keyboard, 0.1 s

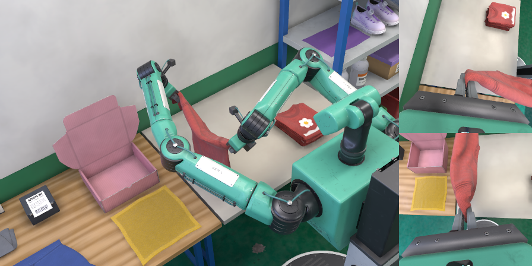R 17 1139 1113, -36 86 36, 71 0 71, 8. L -199 1138 1418, 39 88 28, 58 0 -82, 4. Base. Camera 2243, -6 69 73, 100 9 0

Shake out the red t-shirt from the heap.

R> d3 f12 w4 L> d3 f11 w4 z3
